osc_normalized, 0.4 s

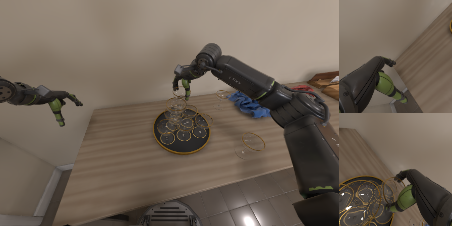R 572 -54 214, 0 0 -100, 86 52 0, 76, tips 15 1 124, 24 92 125, 7 92 125, -10 42 56, -22 42 51. L 443 421 201, 1 1 -100, -100 0 -1, 96, tips 15 12 123, 24 -105 124, 7 -106 125, -10 -40 66, -21 -40 59. Base. Head 0 45. Camera 104 2 544, 70 0 -71, 0 -100 0

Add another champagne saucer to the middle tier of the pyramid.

[0.003, 0.000, 0.022, 0.000, 0.000, 0.000, -0.74, -0.005, -0.115, -0.004, 0.005, 0.074, -0.002, 0.000, 0.066, 0.004, 0.000, 0.000, 0.000, 0.000, 0.000, 0.000, 0.000, 0.000, 0.000, 0.000, 0.000, 0.000, -1.00, 0.000, 0.000, 0.000, 0.000, 0.000, 0.000, 0.000, 0.000, 0.000, 0.000, 0.000, 0.000, 0.000, 0.000, 0.000, 0.000, 0.000, 0.000, 0.000, 0.000]
